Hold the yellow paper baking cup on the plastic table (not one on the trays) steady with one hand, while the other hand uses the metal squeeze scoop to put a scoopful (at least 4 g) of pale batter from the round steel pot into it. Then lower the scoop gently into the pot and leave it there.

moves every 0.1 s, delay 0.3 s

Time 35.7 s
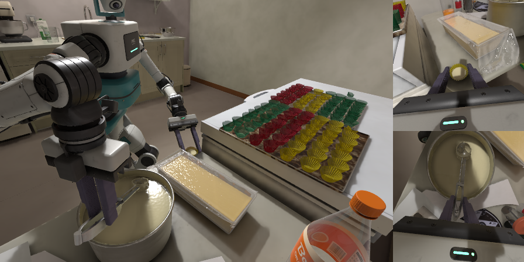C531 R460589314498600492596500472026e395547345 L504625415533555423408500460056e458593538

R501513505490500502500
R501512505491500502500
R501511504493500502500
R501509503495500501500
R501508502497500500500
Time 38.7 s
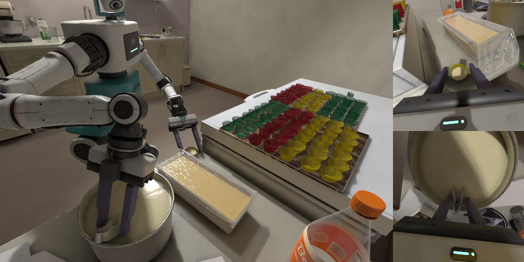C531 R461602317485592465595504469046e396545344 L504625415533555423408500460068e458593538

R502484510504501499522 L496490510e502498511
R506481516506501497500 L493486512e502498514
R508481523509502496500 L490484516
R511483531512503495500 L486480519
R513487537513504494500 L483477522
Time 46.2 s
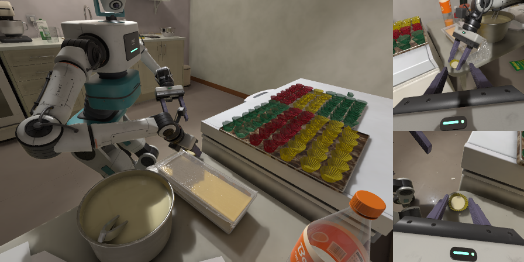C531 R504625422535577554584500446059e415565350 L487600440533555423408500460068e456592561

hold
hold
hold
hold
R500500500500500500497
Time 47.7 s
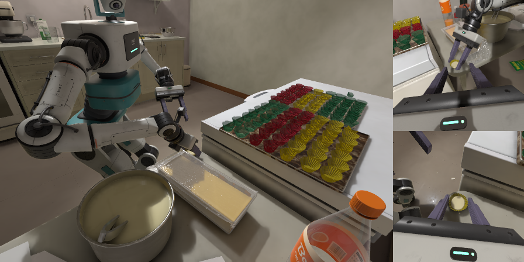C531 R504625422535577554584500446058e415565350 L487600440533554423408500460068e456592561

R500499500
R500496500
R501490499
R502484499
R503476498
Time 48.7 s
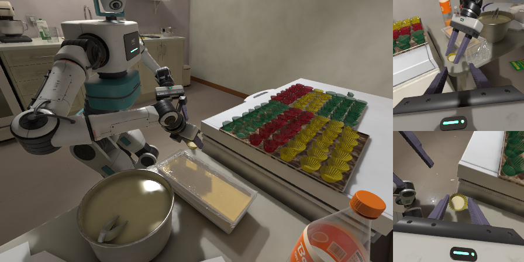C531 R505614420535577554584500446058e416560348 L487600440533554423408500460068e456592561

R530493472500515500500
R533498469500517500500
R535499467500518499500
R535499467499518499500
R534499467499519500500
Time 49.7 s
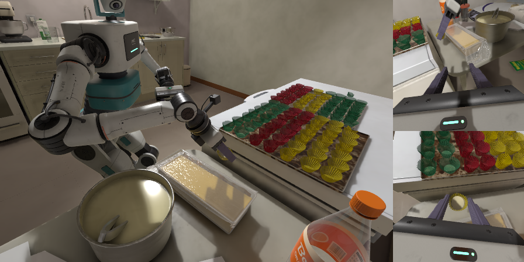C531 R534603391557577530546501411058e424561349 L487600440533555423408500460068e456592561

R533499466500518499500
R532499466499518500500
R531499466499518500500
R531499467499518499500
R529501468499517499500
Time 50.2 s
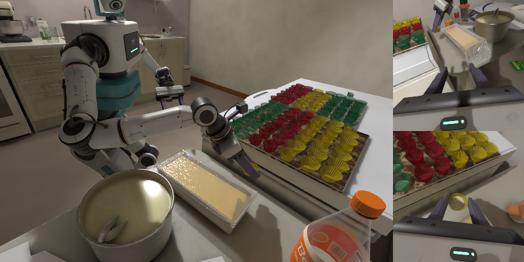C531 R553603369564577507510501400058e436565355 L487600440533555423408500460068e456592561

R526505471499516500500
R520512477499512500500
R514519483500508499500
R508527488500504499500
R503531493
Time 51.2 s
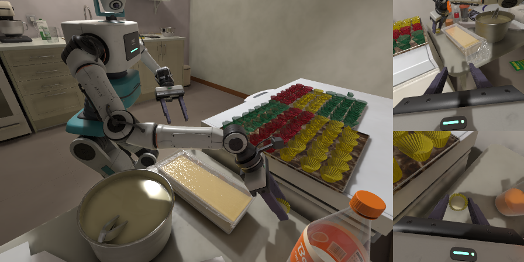C531 R571619346562577483473500404058e455568368 L487600440533555423408500460068e456592561

R500505500
hold
hold
R500500500500500500510
hold
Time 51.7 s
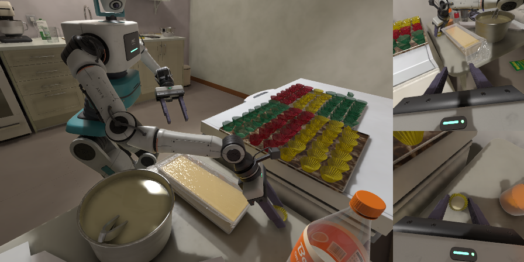C531 R571625346562577483473500404058e456570370 L487600440533555423408500460068e456592561

hold
hold
R500499500500500500504
R500497500
R500493500
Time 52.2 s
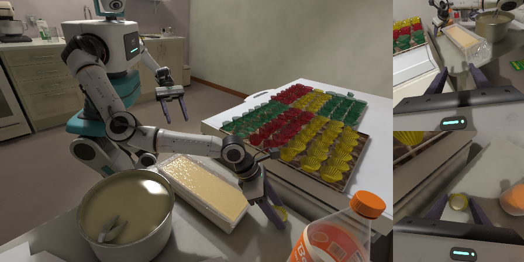C531 R571625346562577483473500404068e456570370 L487600440533555423408500460068e456592561

R499486500
R496480501
R492471502
R487465503e489496487
R482460504
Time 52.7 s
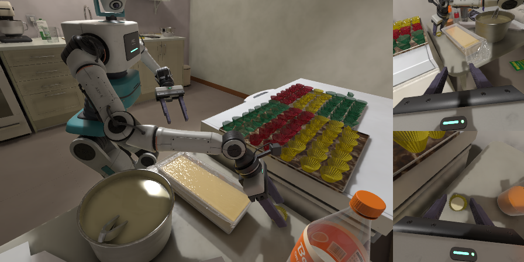C531 R571621346562577483473500404072e455569369 L487600440533555423408500460068e456592561

R479458505
R479461504
R481466504
R486476503
R492485502
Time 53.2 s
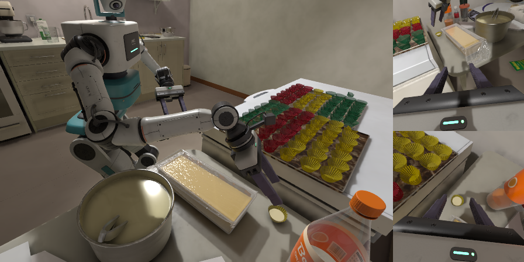C531 R562600348562576483473500404072e448566361 L487600440533554423408500460068e456592561

R497493501
hold
hold
hold
hold
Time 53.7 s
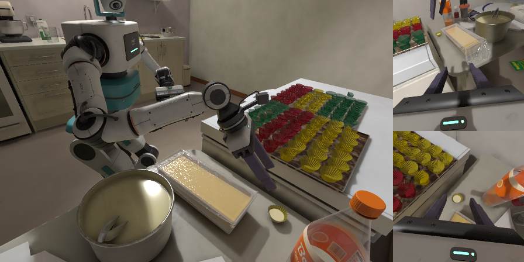C531 R557590350562577483473500404072e444562357 L487600440533554423408500460068e456592561

hold
hold
hold
hold
hold
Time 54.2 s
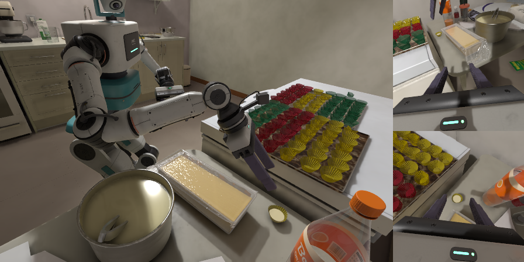C531 R557590350562577483473500404072e444562357 L487600440533554423408500460068e456592561

hold
hold
hold
hold
hold
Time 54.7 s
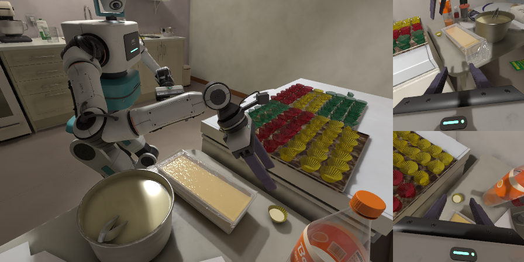C531 R557590350562577483473500404072e444562357 L487600440533554423408500460068e456592561

hold
hold
hold
hold
hold
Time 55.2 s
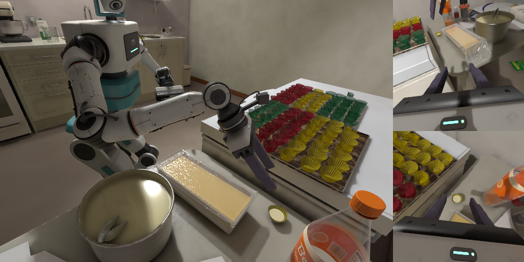C531 R557590350562577483473500404072e444562357 L487600440533554423408500460068e456592561

done
